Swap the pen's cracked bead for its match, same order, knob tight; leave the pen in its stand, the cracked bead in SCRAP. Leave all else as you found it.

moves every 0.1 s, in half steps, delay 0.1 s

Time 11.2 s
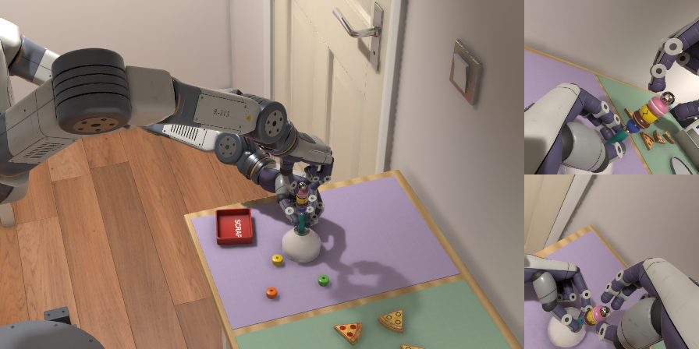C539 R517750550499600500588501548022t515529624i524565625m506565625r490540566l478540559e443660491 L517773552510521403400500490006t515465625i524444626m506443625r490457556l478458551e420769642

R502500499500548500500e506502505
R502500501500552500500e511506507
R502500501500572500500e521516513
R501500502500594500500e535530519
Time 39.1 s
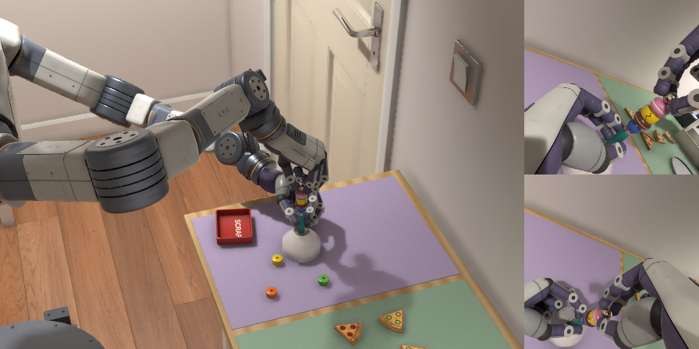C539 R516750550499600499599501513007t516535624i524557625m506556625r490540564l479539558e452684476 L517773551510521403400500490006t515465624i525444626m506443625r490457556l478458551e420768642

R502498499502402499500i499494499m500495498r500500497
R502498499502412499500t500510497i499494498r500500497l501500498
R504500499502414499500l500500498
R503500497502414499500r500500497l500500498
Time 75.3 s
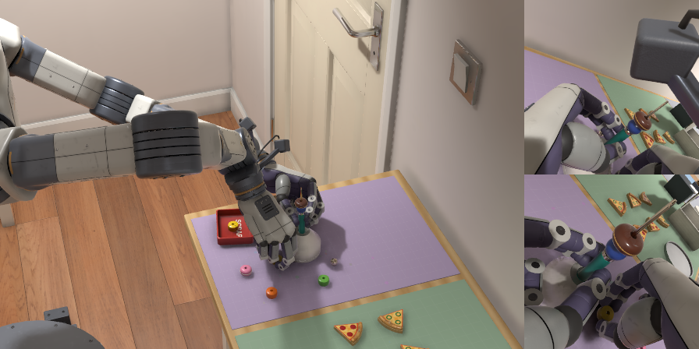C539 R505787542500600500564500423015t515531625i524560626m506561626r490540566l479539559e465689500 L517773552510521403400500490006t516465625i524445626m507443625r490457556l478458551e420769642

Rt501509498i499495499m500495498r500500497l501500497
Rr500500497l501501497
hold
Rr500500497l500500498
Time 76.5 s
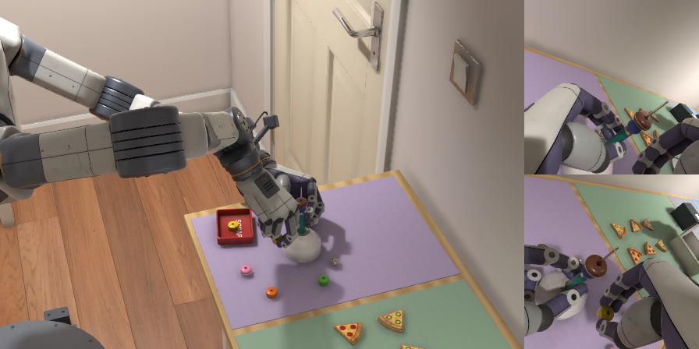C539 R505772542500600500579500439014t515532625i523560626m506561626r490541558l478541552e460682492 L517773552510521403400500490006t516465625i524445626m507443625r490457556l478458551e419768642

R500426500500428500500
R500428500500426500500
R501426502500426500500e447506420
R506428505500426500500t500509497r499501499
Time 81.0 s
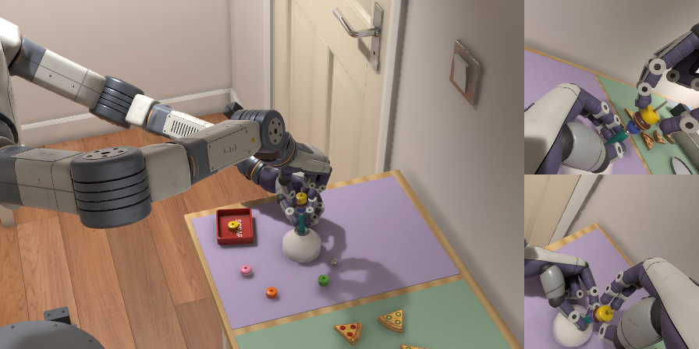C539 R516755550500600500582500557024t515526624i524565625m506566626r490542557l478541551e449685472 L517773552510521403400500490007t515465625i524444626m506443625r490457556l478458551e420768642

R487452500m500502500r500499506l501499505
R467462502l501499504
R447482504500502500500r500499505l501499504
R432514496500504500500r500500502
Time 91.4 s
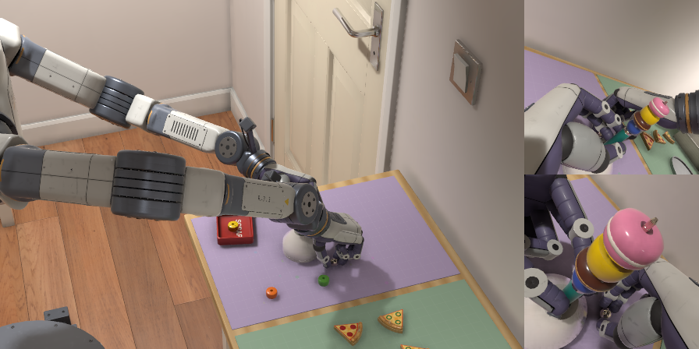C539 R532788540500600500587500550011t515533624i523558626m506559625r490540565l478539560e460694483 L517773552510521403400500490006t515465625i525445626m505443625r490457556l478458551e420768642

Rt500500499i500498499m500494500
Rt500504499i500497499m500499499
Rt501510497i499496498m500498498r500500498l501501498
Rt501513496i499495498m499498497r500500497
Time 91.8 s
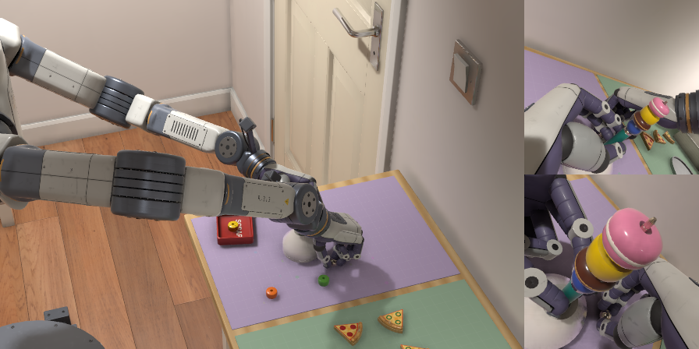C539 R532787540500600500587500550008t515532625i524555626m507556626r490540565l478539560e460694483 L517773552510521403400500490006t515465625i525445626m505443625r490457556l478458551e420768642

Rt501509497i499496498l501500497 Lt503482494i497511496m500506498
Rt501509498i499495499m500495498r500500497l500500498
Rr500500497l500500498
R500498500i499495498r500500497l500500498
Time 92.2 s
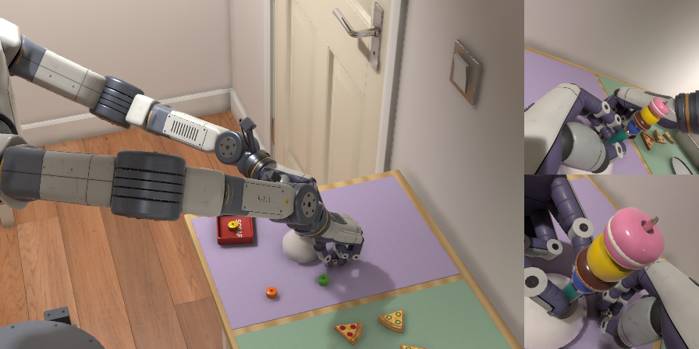C539 R532788540500600500587500550005t515536624i524554626m506557625r490540562l479539557e460694483 L517773552510521403400500490006t515465625i525445626m506443625r490457556l478458551e420768642

R500486500r500500497l501501498
R498470501t501509497l500501498
R493440504t501510497r500501498l500501498
R486420508500498500500r499501498l500500498
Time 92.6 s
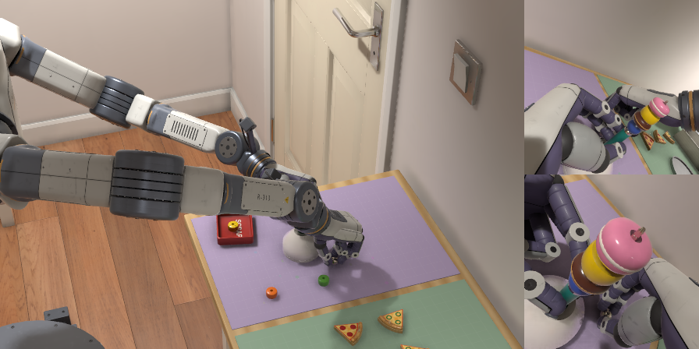C539 R532784540500600500587500550005t515535624i524554625m507557625r491540559l479540554e458691481 L517773552510521403400500490006t515465625i525445626m506443625r490457556l478458551e420768642

R479400515500496500500m499494498l500501498
R474396518501494502500r499501499
R470392519501492502500i498495498m499494497
R470392519500492500500t501511496i498494498r500502499
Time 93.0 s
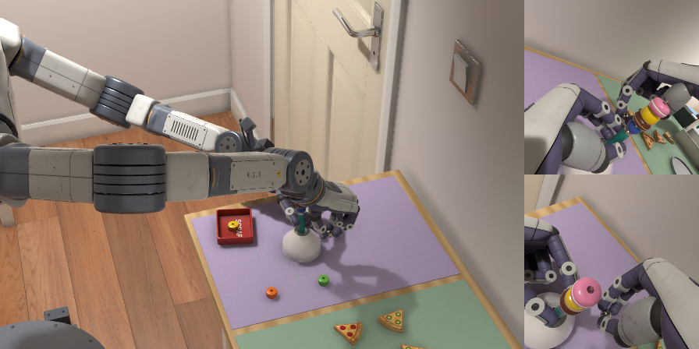C539 R528768543500600500586500551005t515535624i524554625m506557626r490541557l478541552e454686478 L517773552510521403400500490006t515465625i525445626m506443625r490457556l478458551e420768642

R467398521500492500500m500494497
R467410523500494500500
R463438524501494502500
R463466524
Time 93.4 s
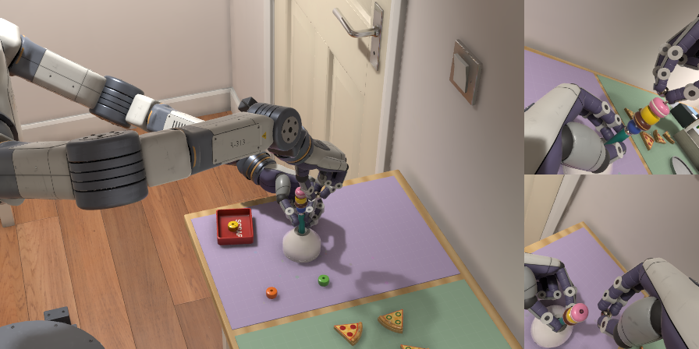C539 R522749546500600500583500556005t515535624i524554625m506556625r490543556l478542551e448679474 L517773552510521403400500490006t515465625i525445626m506443625r490457556l478458551e420768642

R470496519
R483512512500498500500
R494514506
Li496512495m500507497
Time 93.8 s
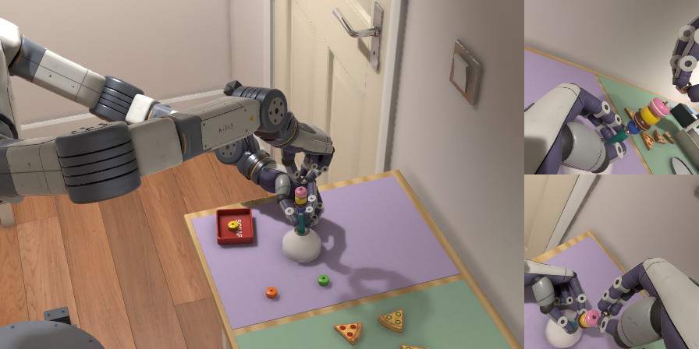C539 R517745550500600500582500557005t515535624i524554625m506556625r490543556l478542551e446676474 L517773552510521403400500490006t515465625i525445626m506443625r490457556l478458551e420768642

hold
hold
R500502500
R498506501
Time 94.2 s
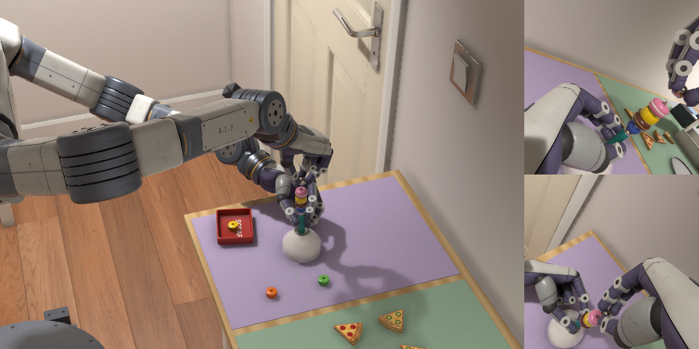C539 R516746551500600500582500557005t515535624i524554625m506556625r490543556l478542551e446677474 L517773552510521403400500490006t515465625i524445626m506443625r490457556l478458551e420768642

R498508501
R499508502
R501508502
R500510500
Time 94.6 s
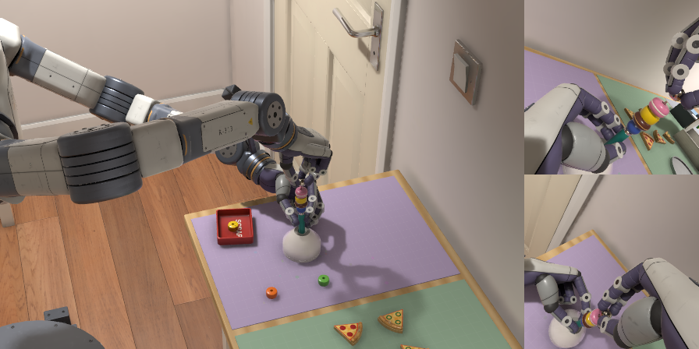C539 R516747551500600500582500557005t515535624i524554625m506556625r490543556l478542551e446677474 L517773552510521403400500490006t515465625i524445626m506443625r490457556l478458551e420768642

R500510500
R500510500
R500508500
hold
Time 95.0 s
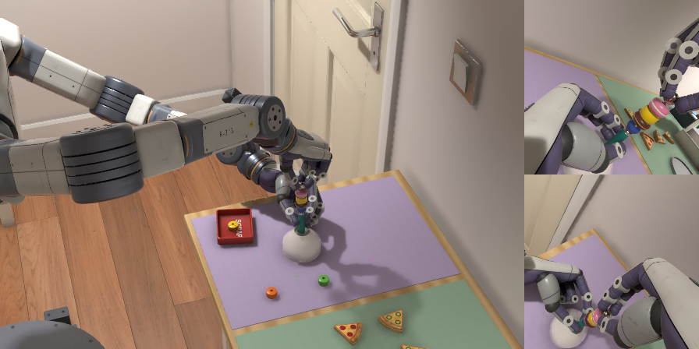C539 R516749551500600500582500557005t515535624i524554625m506556625r490543556l478542551e447677475 L517773552510521403400500490006t515465625i524445626m506443625r490457556l478458551e420768642

R500500500
hold
hold
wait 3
R499500498500518500500
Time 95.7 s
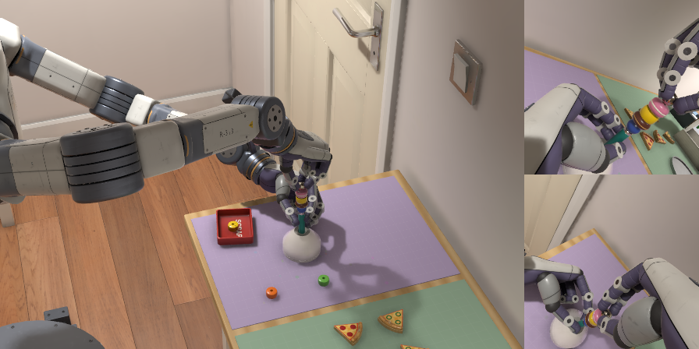C539 R516749551500600500582500557005t516535624i524554625m506556625r490543556l478542551e447677475 L517773552510521403400500490006t515465625i524445626m506443625r490457556l478458551e420768642

R499500498500536500500
R500500500498560501500e504478528
R501500502498578501500e516492531
R502502499500594500500e529504539
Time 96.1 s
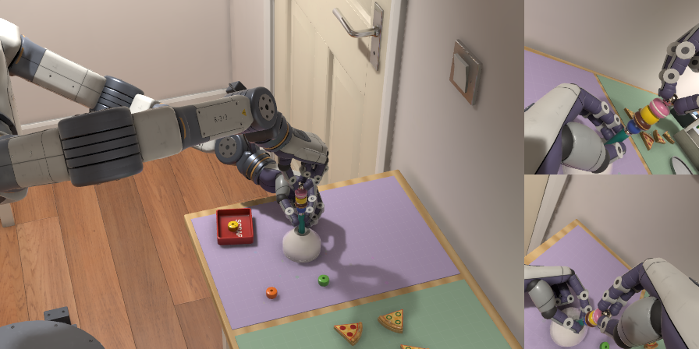C539 R516749551499600500596501527005t515535624i524554625m506556625r490543556l478542551e447673479 L517773552510521403400500490006t515465625i524445626m506443625r490457556l478458551e420769642

R502500499500604500500t500512496i499495498e534498557
R500502500500610500500e542504571
R501502502500612500500e547514580
R502502501500612500500e549528579
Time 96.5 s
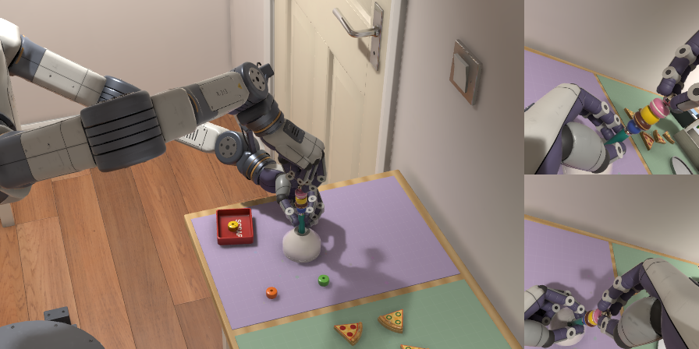C539 R516749550500600500595500468005t515535624i524553625m506556625r490543556l478542551e453674487 L517773552510521403400500490006t515465625i524445626m506443625r490457556l478458551e420768642

R502500499500612500500e558564566
R500502500498592501500e555586542
R499502498499554502500
hold
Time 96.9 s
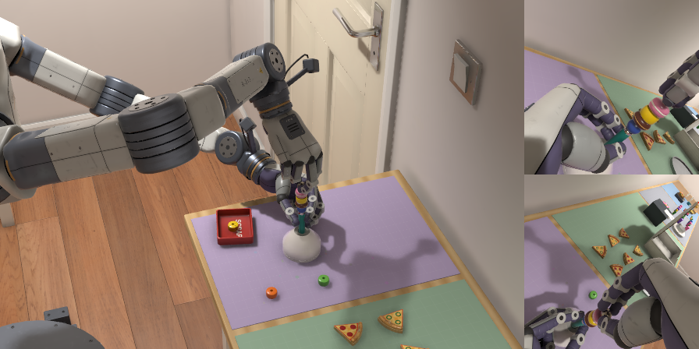C539 R516749551500600500555500417005t515535624i524553625m506556625r490543556l478542551e463684499 L517773552510521403400500490006t515465625i524445626m506443625r490457556l478458551e420768642

R498500499500502500500
hold
hold
R502502499500494500500t501509497i499496499m500495498
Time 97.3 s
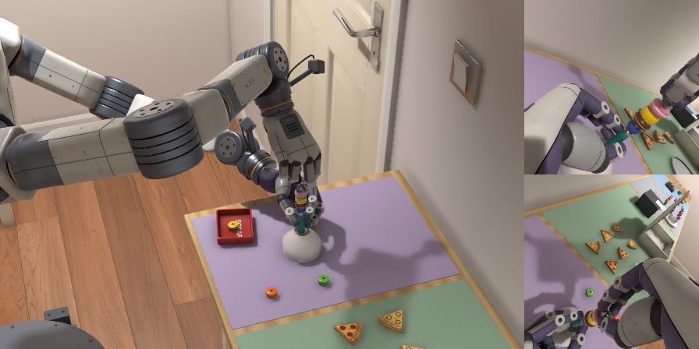C539 R516749551500600500552500415005t515535624i524553625m506556625r490543556l478542551e464687500 L517773552510521403400500490006t515465625i524445626m506443625r490457556l478458551e420768642

R500500500500482500500t500504499i499499500m500498499e493488490
R500502500500446500500t500499500i500501500m500501500
R500502500501406502500t500497500i500503500m500503500
R501502498501382502500t500495500i500505500m500505500e458494402
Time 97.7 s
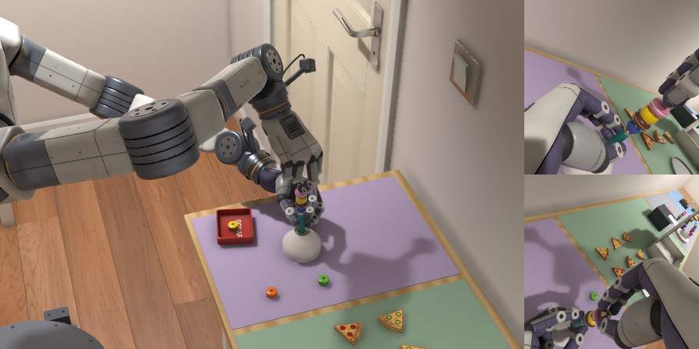C539 R516750551500600500576500435008t515533624i524555625m506558625r490543556l478542551e461685494 L517773552510521403400500490006t515465625i524445626m506443625r490457556l478458551e420768642

R501500496500374500500t500493500i501512500m500509500r500498503l500499503e448494399
R499500498502372499500t500495500i500510500m500506500r500498507e446496406 Lt502482494i498511496m500507496
R498500501502374499500t500499500i499505500l501497504e448494419
R500500500502386499500r500500503l501499504e458492444
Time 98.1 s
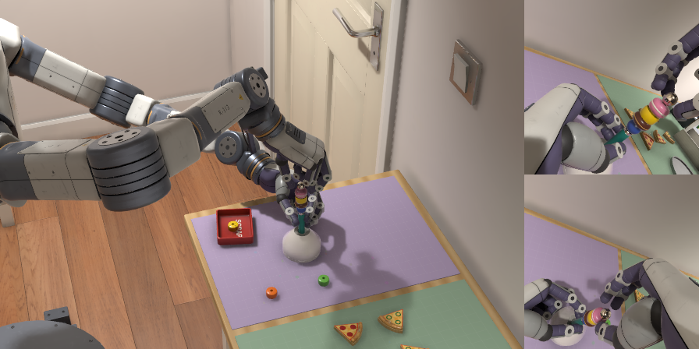C539 R516750550499600499599501511023t515527624i524566625m506565625r490541562l478540555e452684476 L517773552510521403400500490006t515465625i524445626m507443625r490457556l478458551e420768642

R500498500501402498500r500500502l501499504
R502498501502410499500r500500502
R502500501502414499500r500500502l500500502
R502500499502414499500r500500502
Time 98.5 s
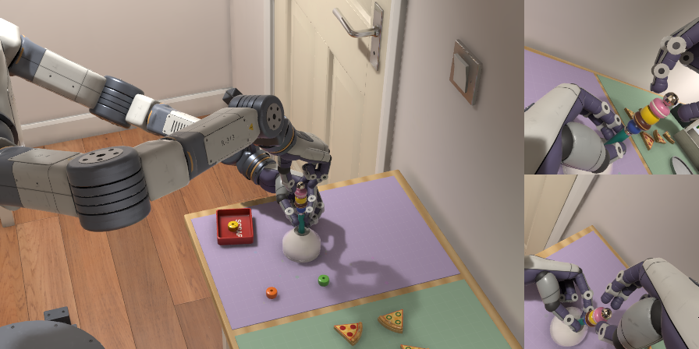C539 R516750551499600499579501561022t515528624i523565625m506565625r490541564l479539558e449685471 L517773552510521403400500490006t515465625i525445626m507443625r490457556l478458551e420769642

R501500498502414499500l500500501
R500500500500408500500
R500502500500402500500
R501502502500394500500e544516556
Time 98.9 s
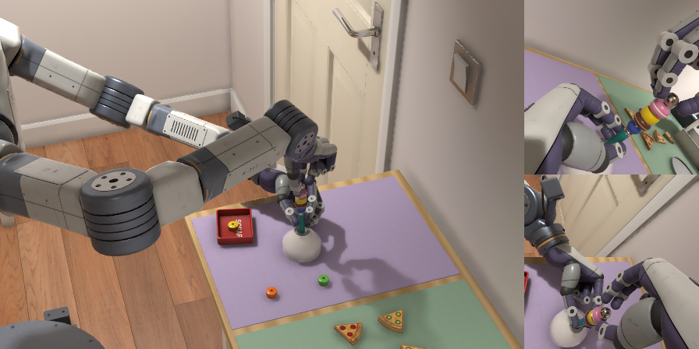C539 R516750550500600499534501594022t515528624i523565625m506565625r490541566l479539559e451694470 L517773551510521403400500490006t515465625i525445626m507443625r490457556l478458551e420768642

R500502500502386499500e548488582
R501500502502382499500e550468608
R501500502500376500500e552466637
R501498502500398500500e540472624
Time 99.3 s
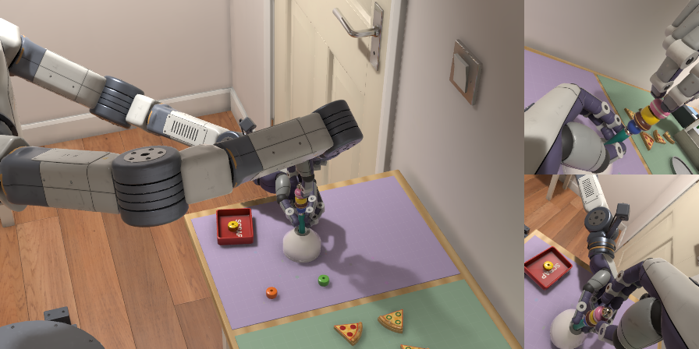C539 R516750550500600500462500592022t515528624i523565625m506565625r490541566l479539559e460694483 L517773551510521403400500490006t515465625i525445626m507443625r490457556l478458551e420769642

R501500502500440500500
hold
hold
R499500498
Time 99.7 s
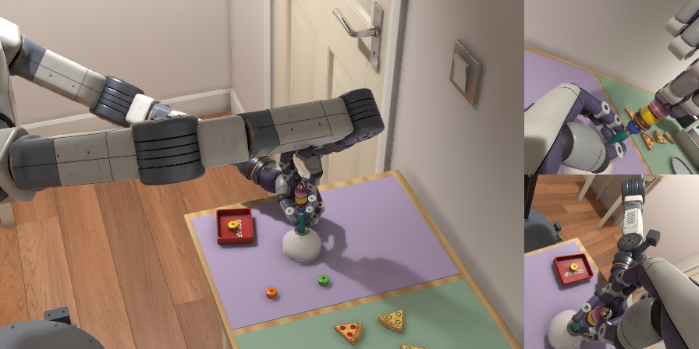C539 R516750550500600500431500573022t515528624i523565625m506565625r490541566l479539559e465691499 L517773552510521403400500490006t515465625i525445626m507443625r490457556l478458551e420768642

hold
Rt500505500i500495500m500495500
R498500499500502500500
R497500497500506500500t500505500i500494500m500495500
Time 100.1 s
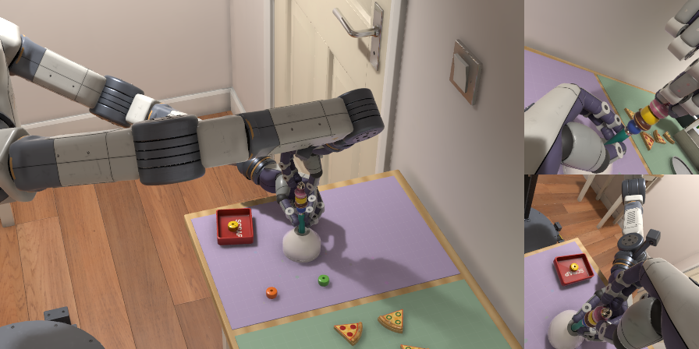C539 R516750551500600500432500573015t515532624i524561626m506562625r490541566l479539559e465691499 L517773552510521403400500490006t515465625i525445626m507443625r490457556l478458551e420768642

R499500496500512500500t500504500i500494500m500495500 Lt503482494m499507497
R499500498500522500500t500504500i500494500m500495500e491502471
R500500500500556500500t500499500m500495500
R500500500500594500500t500504499i500498499m500499499
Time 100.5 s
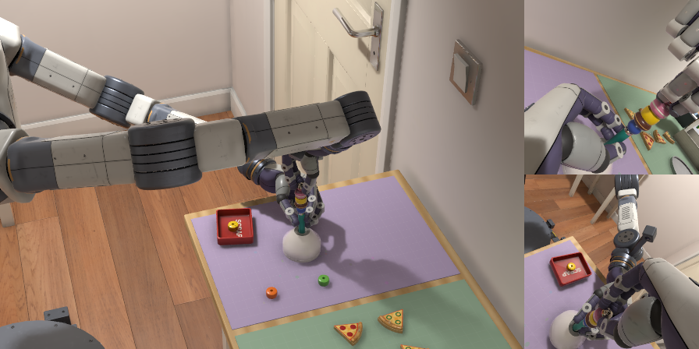C539 R516750550500600500439500580009t515533625i524557626m506558626r490541566l479539559e464690497 L517773552510521403400500490006t515465625i525445626m506443625r490457556l478458551e420768642

R499500496500618500500t501509497i499497498m500498498r500500498l500500498
R499500498500624500500t502515496i499496498m499497498r500500497l501500497e437464410
R501498502501624498500t502512496m499495498
R501498504501618498500i499494498r500500497l501501497
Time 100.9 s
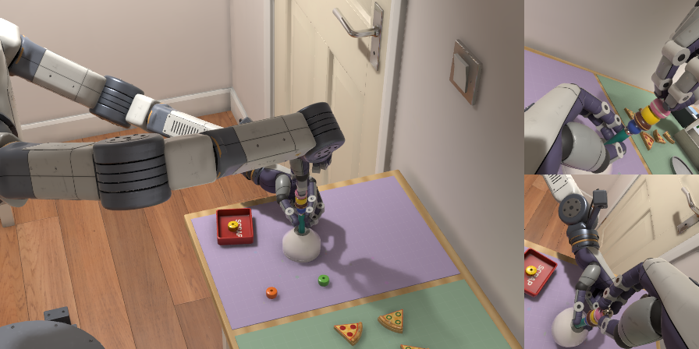C539 R516750550499600499509501600007t514536624i524557626m506558625r490541563l479539557e455685480 L517773551510521403400500490006t515465625i525445626m506443625r490457556l478458551e420768642

R499498502501596498500r500500497
R499498502502568499500i498493498l500500498e467414541
R501498502500550500500r500500497l500500498
R502500499500544500500
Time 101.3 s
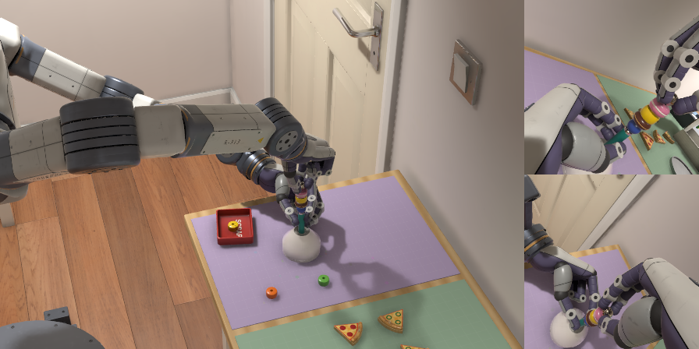C539 R516750550500600500565500576006t515536624i524556626m506557625r490540560l479540554e445667483 L517773552510521403400500490006t515465625i525445626m506443625r490457556l478458551e420768642

R499498498500544500500r500501497l500501498e481444556
R499498498500544500500e487466533
R500500500500546500500e494488514
R500500500500548500500r500501499l500501499e499498504
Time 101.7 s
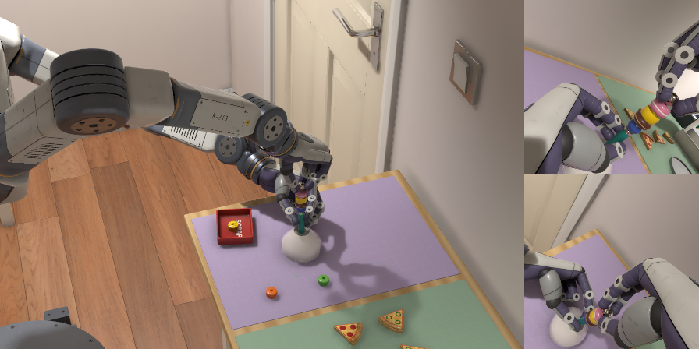C539 R516750550500600500582500557006t514535624i524556626m506557625r490541557l479540552e443660490 L517773552510521403400500490006t516465625i525445626m506443625r490457556l478458551e420768642

R501500502500548500500e503502503
R501498502500548500500e506502505
R501500502500552500500r499501499l500501499e511506509
R502500499500572500500e521516513
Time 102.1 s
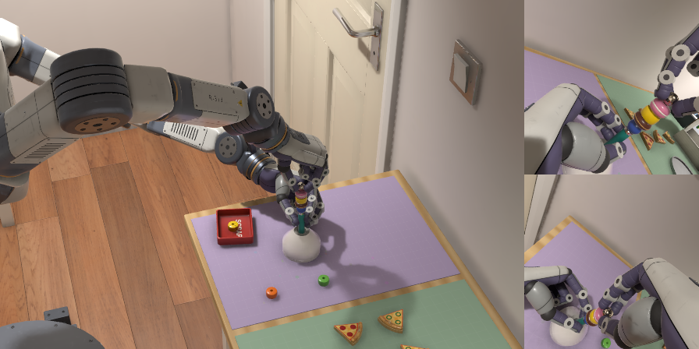C539 R516750550500600500597500525006t514535624i524556626m506557625r490542557l478542551e443660491 L517773552510521403400500490006t516465625i525445626m506443625r490457556l478458551e420768642

R502500499500596500500e537530518
R502500501500614500500e556552525
R502498501500622500500e571572533
R502500501500622500500e577596535
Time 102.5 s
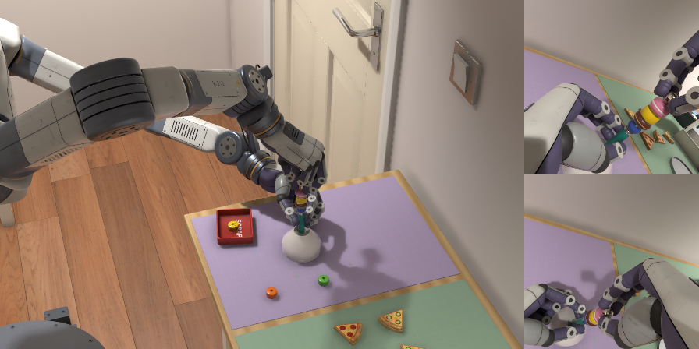C539 R516750550500600500595500468006t514535624i524556626m506557625r490543556l478542551e449665494 L517773552510521403400500490006t516465625i525445626m506443625r490457556l478458551e420768642

R501500502500616500500e579618534 Lm500506498
R498500501498590501500e561604528
R499500498499550502500
hold
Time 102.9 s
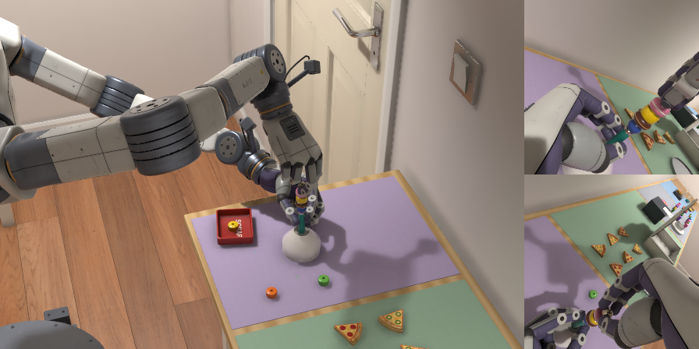C539 R516750551501600500554500416006t514536624i524556626m506557625r490543556l478542551e463684499 L517773552510521403400500490006t516465625i525445626m507444625r490457556l478458551e420768642

R498498499
hold
R500500500500498500500t502507498i499495498m500496498
R500500500500494500500t501502500i500499500m500499500
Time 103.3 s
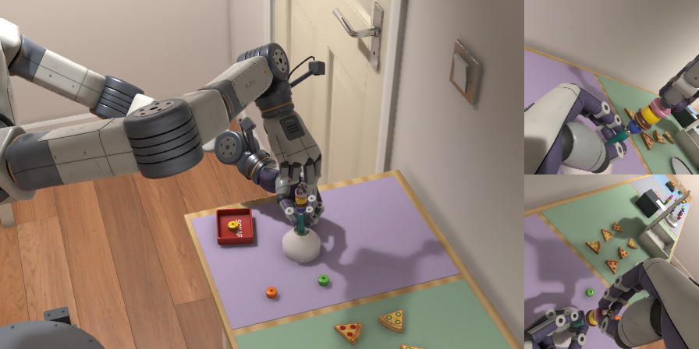C539 R516750550500600500552500415006t514535624i524556626m506557625r490543556l478542551e464687500 L517773552510521403400500490006t516465625i525445626m507443625r490457556l478458551e420768642

R500498500500480500500t500499500i500501500m500501500e492488488
R500498500500442500500t500497500i500504500m500504500
R500500500500404500500t500495500i500506500m500506500
R499502496500380500500t500493500i500508500m500507500r500498503l500500503e455490399
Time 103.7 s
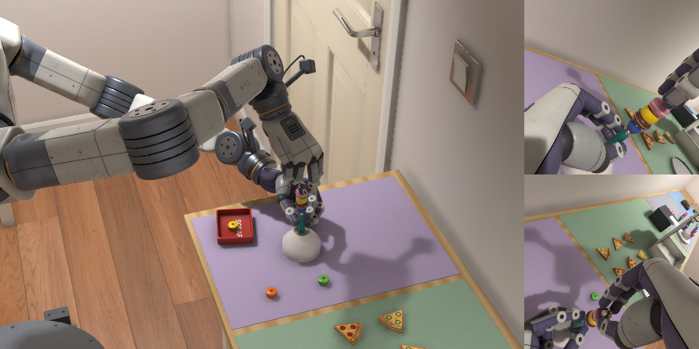C539 R516750551500600500570500429012t515533624i524559626m506560625r490543556l478542551e463685498 L517773552510521403400500490006t516465625i525445626m507443625r490457556l478458551e420768642

R499500496500374500500t500495500i500505500m500504500r500498506l500499504e448492399
R499500498500372500500t500499500r500499504l501497506e446496406
R498500501500374500500r500500502l501499503e449496421
R498500501502388499500m501500500r500500502l500500502e458494446
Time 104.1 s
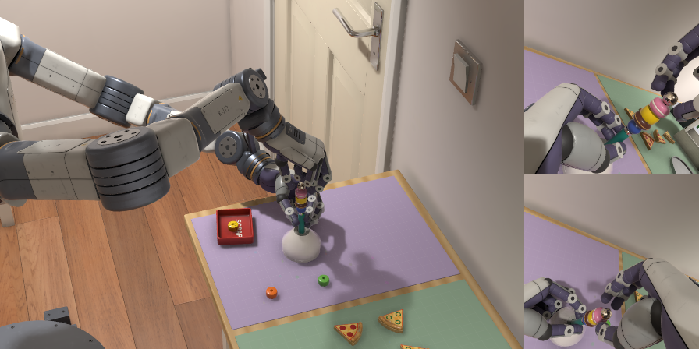C539 R516750550500600499600500502022t515528624i524565626m506565625r490541561l478540556e454684480 L517773552510521403400500490006t516465625i525445626m507443625r490457556l478458551e420768642

R500498500502402499500l500500502
R502498499502410499500r500500502
R502500499502414501500r500500502
R502502499502416501500r500500502l501500501
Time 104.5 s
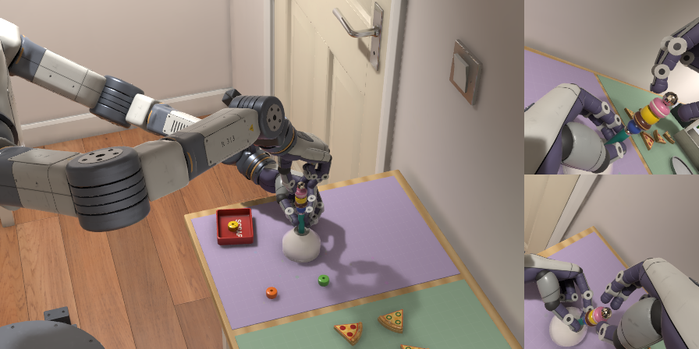C539 R516750550500600499578501562022t515528624i524565626m507565625r490541563l478540558e448685471 L517773552510521403400500490006t516465625i525445626m507443625r490457556l478458551e420768642

R502502499502414499500r500500502
R502500499500408500500l501499501
R500500500500402500500r500500501
R501500502500392500500e545512559
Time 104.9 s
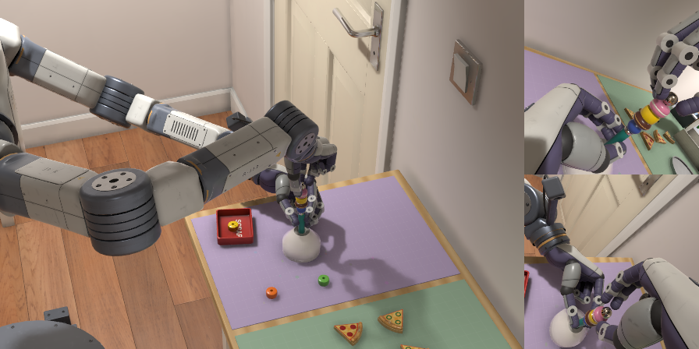C539 R516750550499600499532501595022t515528624i524565626m507565625r490541565l479539559e452694470 L517773552510521403400500490006t516465625i525445626m507443625r490457556l478458551e420768642

R499502502502386499500e548486584
R501500502502378499500e551468614
R499500502500376500500e549466635
R501498502500402500500e538476620
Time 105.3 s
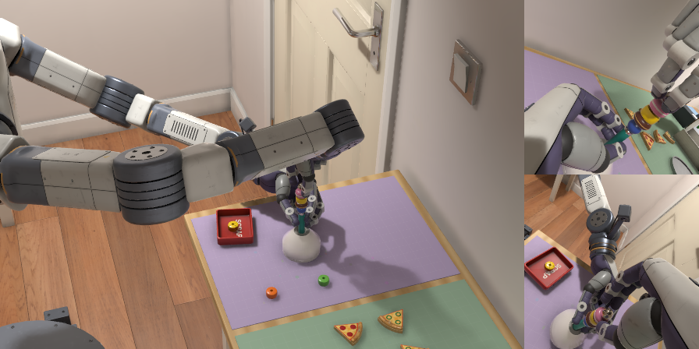C539 R516750550500600500459500591022t515528624i524565626m507565625r490541566l479539559e460694484 L517773552510521403400500490006t516465625i525445626m507443625r490457556l478458551e420768642

R501498502500448500500
hold
hold
hold
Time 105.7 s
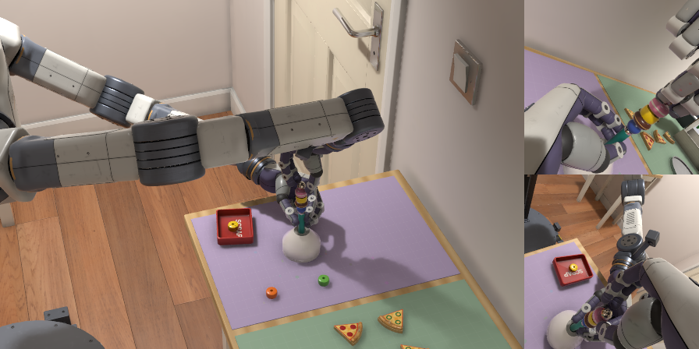C539 R516750550500600501432499573022t515528624i524565626m507565625r490541566l479539559e465691499 L517773551510521403400500490006t516465625i525445626m507443625r490457556l478458551e420768642

Rt500505500i500493500m500495500
R501500502500506500500
R500500500500512500500t500505500i500493499m500495500
R499500498500522500500t500504500i500493499m500494500
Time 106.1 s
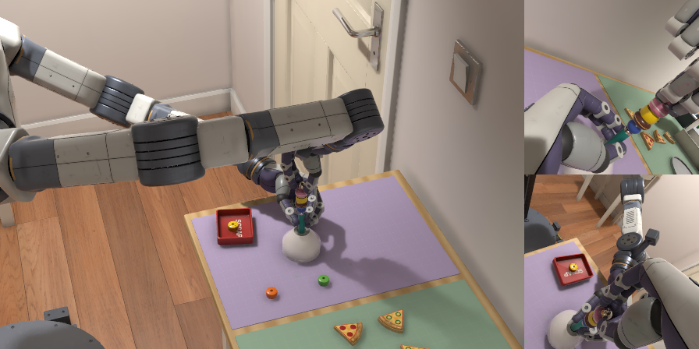C539 R516750551500600500433500574013t515532624i524559626m507561625r490541566l479539559e465691499 L517773552510521403400500490006t516465625i525445626m507443625r490457556l478458551e420768642

R499500498499556498500t500504500i500494500m500495500e475488439
R500500500499594498500t500499500i499500500m500494500
R499500498500618500500t501505499i499499499m499498499
R499500498500626500500t502510497i499497498m499497497r500500498l500500498
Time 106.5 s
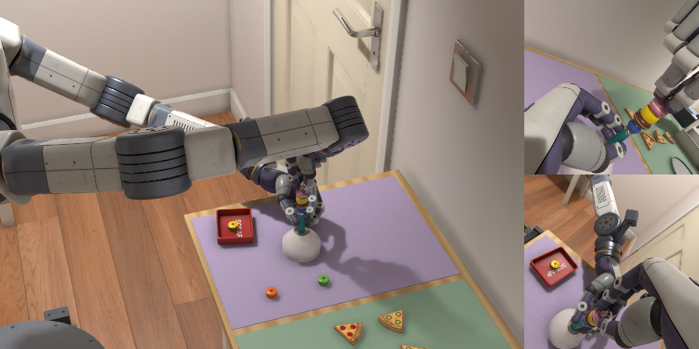C539 R516750551500600499469501595009t514532625i524556626m507556626r490541566l479539559e461689489 L517773552510521403400500490006t516465625i525445626m507443625r490457556l478458551e420768642

R498500501502626499500t502514496i499494498m499496497r500500497
R499498502501622498500l501500497e438400494
R499498502502596499500i498493497m500495498r500500497
R500498500500570500500r500500497l501501497 Lt503482494m499507497
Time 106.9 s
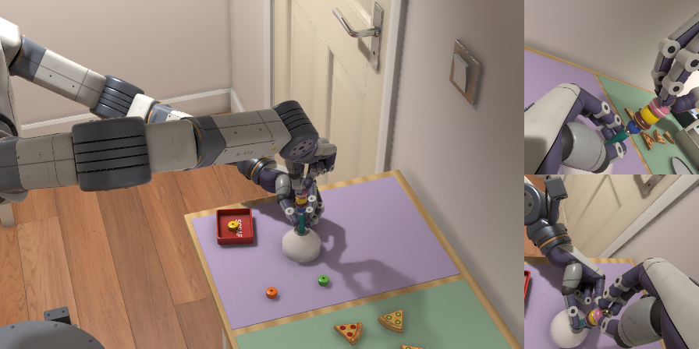C539 R516750550500600500547501588006t514535624i524556626m506556625r490540563l479539557e449676479 L517773552510521403400500490006t516465625i525445626m507443625r490457556l478458551e420768642

R502500499500552500500
R501500498499546498500r500501497l500500498e477440555
R499500498499546498500i499493498l500500498e484462536
R498500501500546500500e492484515
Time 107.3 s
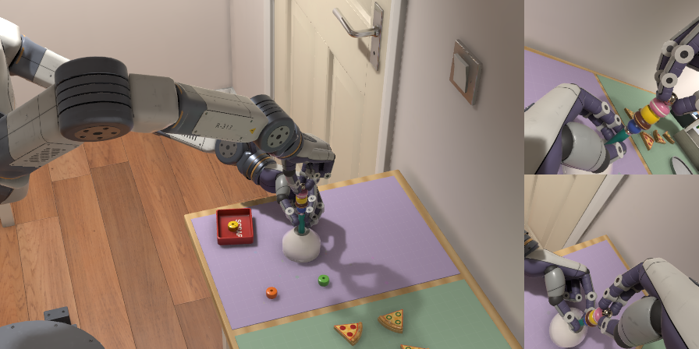C539 R516750550500600500577500564006t514535624i524556625m506556625r490541559l479540554e443660490 L517773552510521403400500490006t516465625i525445626m506443625r490457556l478458551e420768642

R500500500500548500500r500501498l500501498e497496503
R500500500500548500500e501500502
R500500500500548500500e503502503
R501498502500548500500r500501498l500501499e508504506
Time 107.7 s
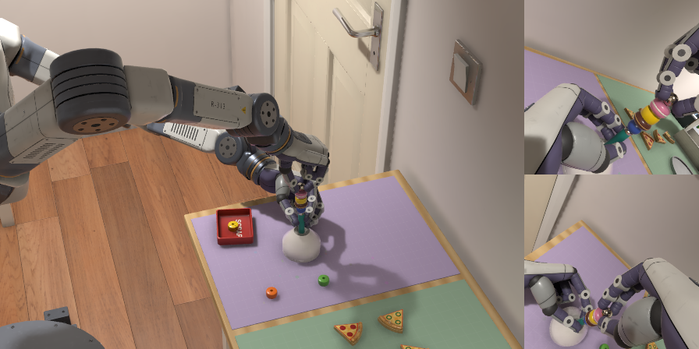C539 R516750550500600500591500541006t514535624i525556625m506556625r490542557l478541552e443660490 L517773552510521403400500490006t516465625i525445626m506443625r490457556l478458551e420768642

R502500499500560500500e514510510
R502500499500582500500e527520515
R502500499500604500500e544538522
R502498501500618500500e563560529
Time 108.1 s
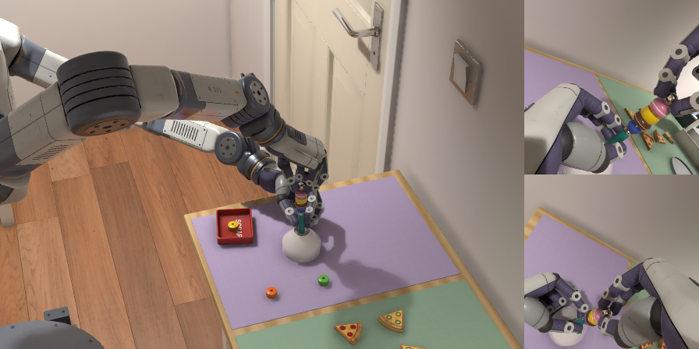C539 R516750550499600500600501499006t514535624i525556625m506556625r490543556l478542551e445662492 L517773552510521403400500490006t516465625i525445626m506443625r490457556l478458551e420768642

R502500501500622500500e573582534
R501500502500622500500e580606536
R498502501500612500500e575618534
R498502499499574502500e549586523
